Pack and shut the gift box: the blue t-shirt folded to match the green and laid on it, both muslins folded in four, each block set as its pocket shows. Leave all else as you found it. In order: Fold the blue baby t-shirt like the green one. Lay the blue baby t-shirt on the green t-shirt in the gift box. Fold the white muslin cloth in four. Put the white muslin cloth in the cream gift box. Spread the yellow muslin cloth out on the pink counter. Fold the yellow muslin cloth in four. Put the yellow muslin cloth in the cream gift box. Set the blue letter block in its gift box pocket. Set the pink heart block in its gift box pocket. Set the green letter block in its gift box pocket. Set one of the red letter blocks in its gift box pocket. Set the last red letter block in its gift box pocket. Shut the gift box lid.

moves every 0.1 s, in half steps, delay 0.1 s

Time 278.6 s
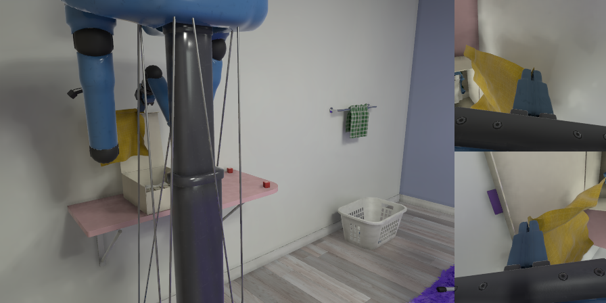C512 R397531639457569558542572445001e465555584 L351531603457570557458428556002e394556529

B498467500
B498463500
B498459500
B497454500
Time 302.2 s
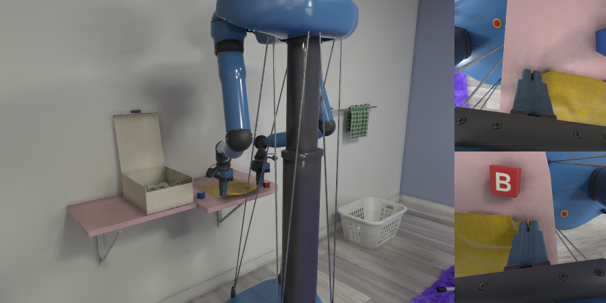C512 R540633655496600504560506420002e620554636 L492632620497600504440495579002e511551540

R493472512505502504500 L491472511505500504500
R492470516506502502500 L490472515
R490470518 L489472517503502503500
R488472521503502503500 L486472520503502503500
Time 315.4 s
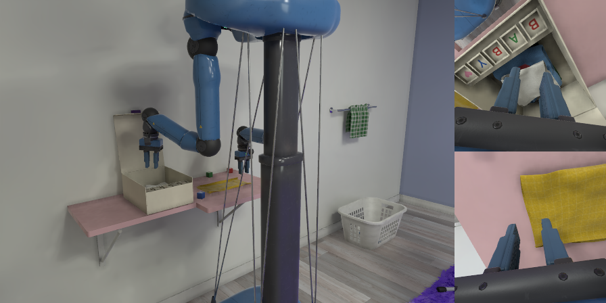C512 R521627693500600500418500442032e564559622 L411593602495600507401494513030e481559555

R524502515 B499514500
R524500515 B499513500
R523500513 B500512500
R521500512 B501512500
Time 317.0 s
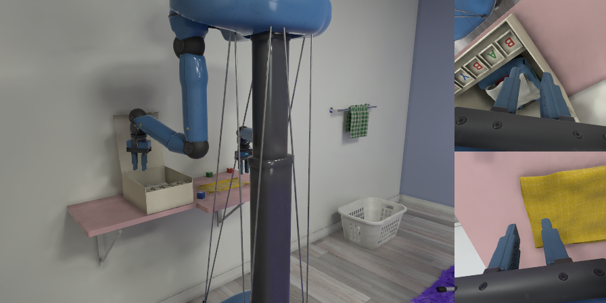C512 R522627692501600500418500442032e553559616 L401593595495600507401494513030e471559548

hold
R500506497499500502500
R500514497
R501520496497498503500
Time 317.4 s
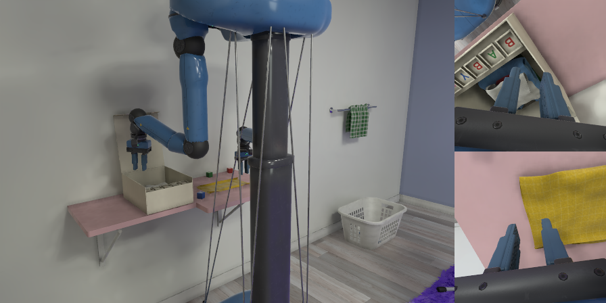C512 R521629692500600499418500442032e553559617 L401593595495600507401494513030e471559548

R501522496498498506500
R501524498499498504500
R500524497497498503500
R500522497
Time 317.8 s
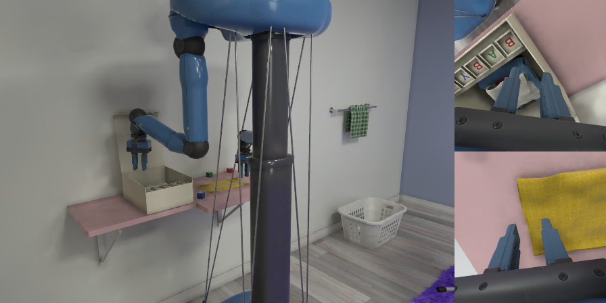C512 R521634692497600497419496441032e553559618 L401593595495600507401494513030e471559548

R503520497499500502500
R503516497
R501514498
R501514498
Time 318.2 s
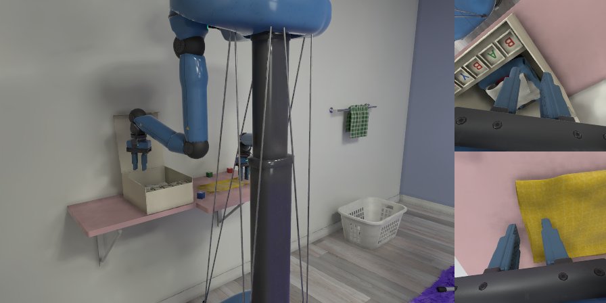C512 R521637692496600497419495441032e552559619 L401593595495600507401494513030e471559548

R501514498
R501510498
R501506498
hold
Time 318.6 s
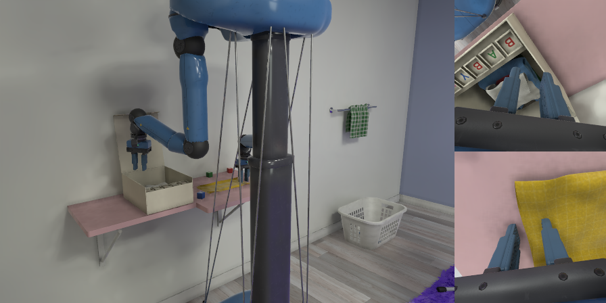C512 R521639692496600497419495441032e552559619 L401593595495600507401494513030e471559548

hold
R503502497502500501496
hold
hold
hold
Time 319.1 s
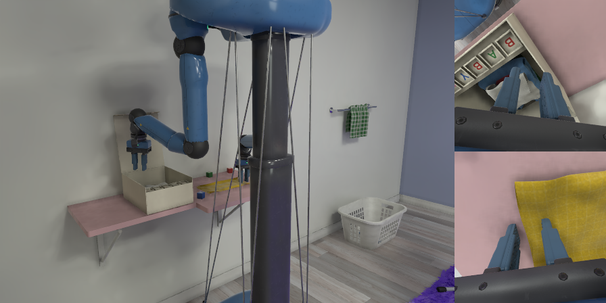C512 R521640692496600497420495441028e552559619 L401593595495600507401494513030e471559548

R501500498500500500496
hold
R500502497500500500495
hold
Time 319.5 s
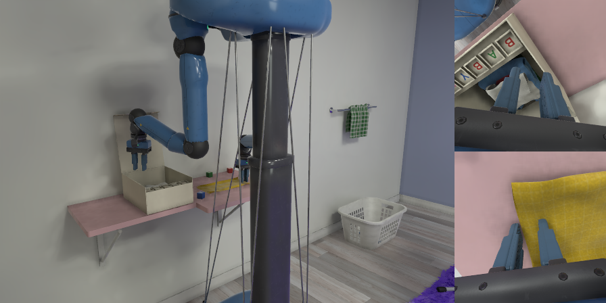C512 R521639692496600497420495441020e552559619 L401593595495600507401494513030e471559548

R500500497500500500496
R498500496
R497502495500500500496
R497502495
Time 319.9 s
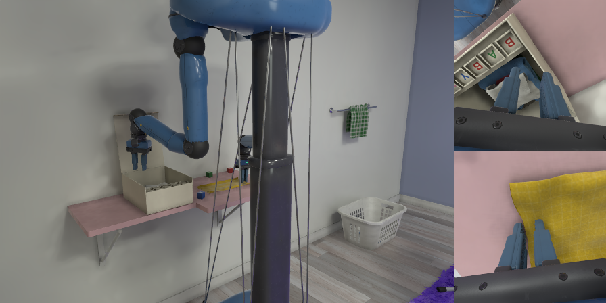C512 R520639691496600497420495441012e552559619 L401593595495600507401494513030e471559548

R498502496500500500497
R498502496
R497502495500500500497
R497504495
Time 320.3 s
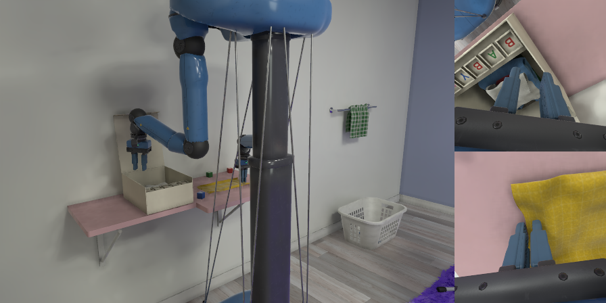C512 R519639691496600497420495441007e552559619 L401593595494600507401494513030e471559548

R498508493499500502497
R499506494
R498510493
hold
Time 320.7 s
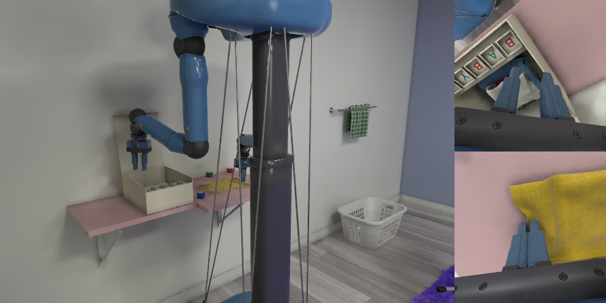C512 R519638690495600497420495441004e552559618 L401593595494600507401494513030e471559548

hold
hold
hold
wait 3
R499504492
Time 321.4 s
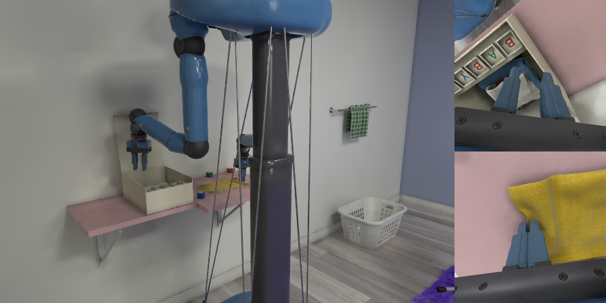C512 R518638690496600497420495441004e552559618 L401593595494600507401494513030e471559548

R498494490498502499500
R496488492
R497480495500502500500
R495474493500502500497
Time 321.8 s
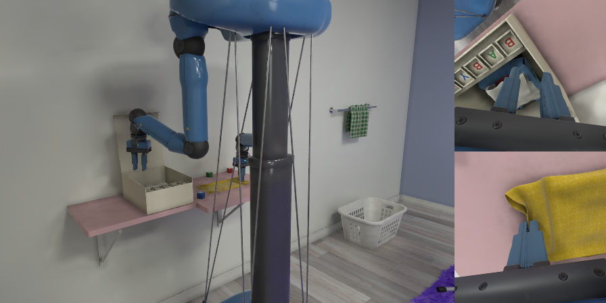C512 R517635689496600497419495442002e553559617 L401593595495600507401494513030e471559548

R494472492500502500500 L503500497
R492472491
R489474488
R483472486501500498500
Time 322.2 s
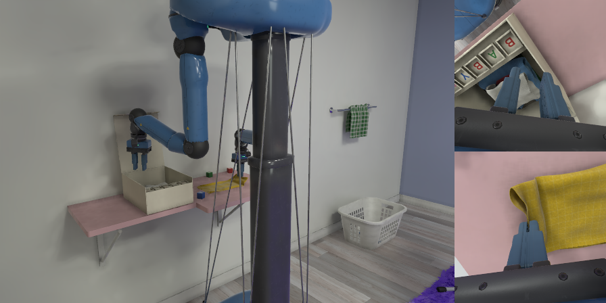C512 R515629687496600497418495443002e554559615 L401593595494600507401494513030e471559548

R478472482503500497500
R475474480503500497500
R472474477504500495500
R469478475504500495500
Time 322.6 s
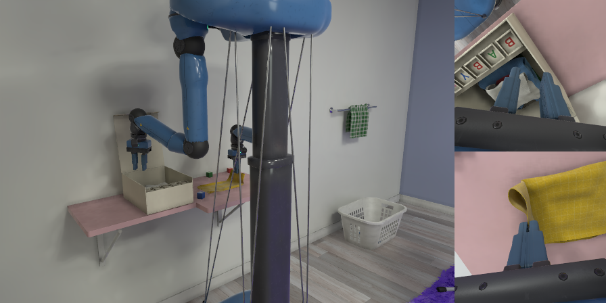C512 R510622683500600499418499443002e554559614 L401593595495600507401494513030e471559548

R466482472504500495500
R462484471505500494500
R458486469505500494500
R454488468505500494500
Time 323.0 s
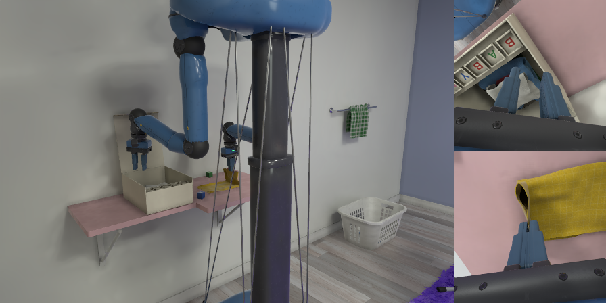C512 R501618677504600503418505443002e554559614 L401593595495600507401494513030e471559548

R455492466506500492500
R457498465506500492500
R458502466505500494500
R458508469504500493500
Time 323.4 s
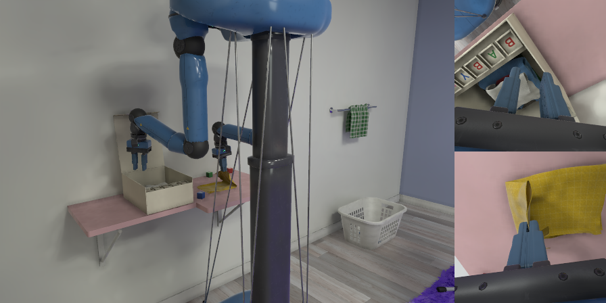C512 R491617670510599508419513443002e552559616 L401593595495600507401494513030e471559548

R460512470504500493500
R462514471505500494500
R464514471505500494500
R467516473505500494500
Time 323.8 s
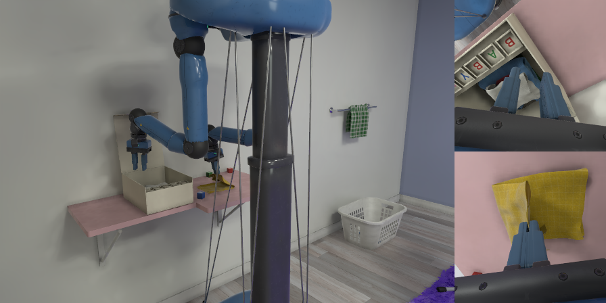C512 R482620664516598512420520444002e546559619 L401593595495600507401494513030e471559548

R469520475505500494500
R472522477504500495500
R475526480504500495500
R477526481504500495500
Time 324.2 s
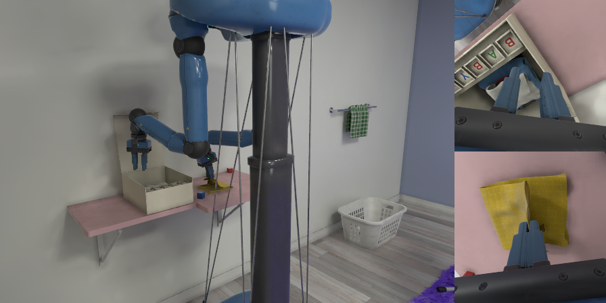C512 R476625660521597515421525445002e539558620 L401593595494600507401494513030e471559548

R480526484503500497500
R486524486503500497500
R490524490
R492524491503500500500
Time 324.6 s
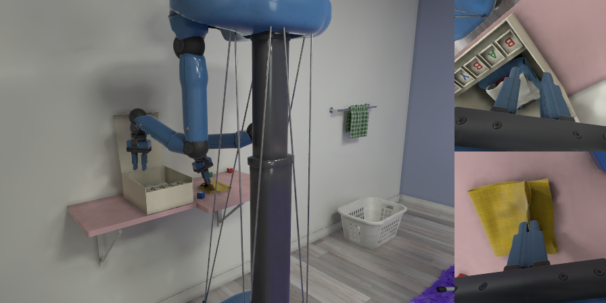C512 R472630657523596517421529445002e534557621 L401593595495600507401494513030e471559548

R494522492503500497500
R495518493
R495516493501500498500
hold
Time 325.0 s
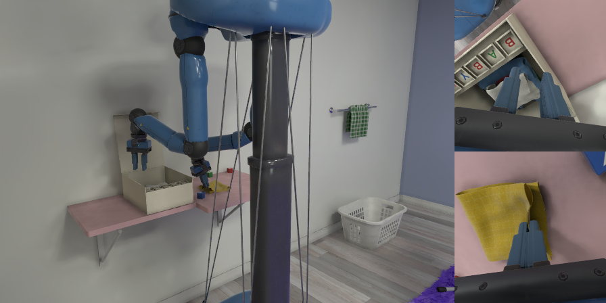C512 R470635656525595518422531446002e531556621 L401593595495600507401494513030e471559548

hold
hold
hold
hold
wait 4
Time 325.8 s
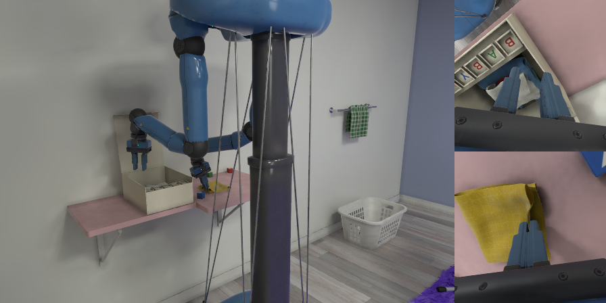C512 R470635656525595518422531446002e531556621 L401593595495600507401494513030e471559548

R500502497
R498502496
R497502495502500501500
R497502495
R497502495
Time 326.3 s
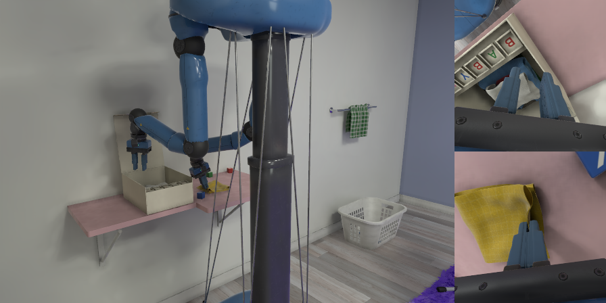C512 R469635655525595519422531446002e530556621 L401593595495600507401494513030e471559548

hold
R500500497
R500502497
R500502497500498500510
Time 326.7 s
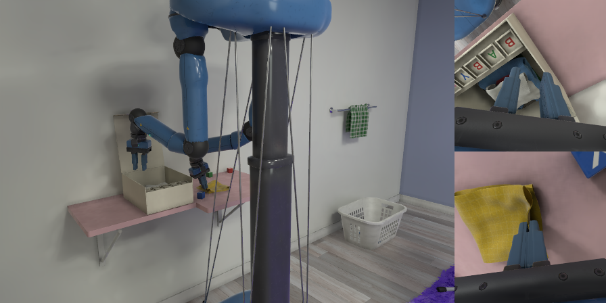C512 R468636655524595519422531446002e529555621 L401593595495600507401494513030e471559548

R503500497500498500504
R503500497500500500506
hold
hold
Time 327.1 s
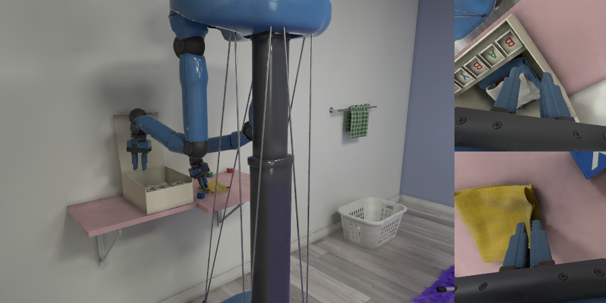C512 R468636655524595519422531446006e529556621 L401593595495600507401494513030e471559548

R500500497502500501505
R500500497502500501509
R500500497
R498500496500500500504
